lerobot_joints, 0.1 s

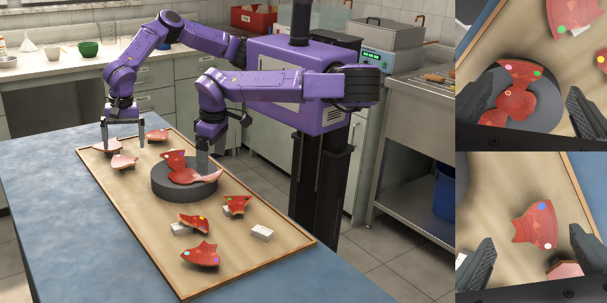R joints 117 24 53 76 94 87 -50, 598 -160 99, 3 -1 -100, 90 -43 4, 94. L joints 116 41 69 105 -40 -93 25, 477 122 127, -3 -10 -99, 88 48 -7, 94. Torso joints 720. Base. Camera 1079 984 672, -54 -71 -44, -80 60 1
{"right_j1.pos": 116.9, "right_j2.pos": 24.3, "right_j3.pos": 53.3, "right_j4.pos": 75.9, "right_j5.pos": 93.5, "right_j6.pos": 87.1, "right_j7.pos": -50.2, "right_grip.pos": 100, "left_j1.pos": 116.3, "left_j2.pos": 40.7, "left_j3.pos": 68.8, "left_j4.pos": 104.9, "left_j5.pos": -39.6, "left_j6.pos": -93.0, "left_j7.pos": 24.8, "left_grip.pos": 100, "t1.pos": 720.3, "forward.pos": 0.0, "left.pos": 0.0, "turn_left.pos": 0.0}

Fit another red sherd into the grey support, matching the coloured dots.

{"right_j1.pos": 116.9, "right_j2.pos": 24.3, "right_j3.pos": 53.3, "right_j4.pos": 75.9, "right_j5.pos": 93.5, "right_j6.pos": 87.0, "right_j7.pos": -50.1, "right_grip.pos": 100, "left_j1.pos": 119.6, "left_j2.pos": 49.3, "left_j3.pos": 64.3, "left_j4.pos": 108.5, "left_j5.pos": -40.3, "left_j6.pos": -96.6, "left_j7.pos": 36.0, "left_grip.pos": 100, "t1.pos": 720.7, "forward.pos": 0.0, "left.pos": 0.0, "turn_left.pos": 0.0}
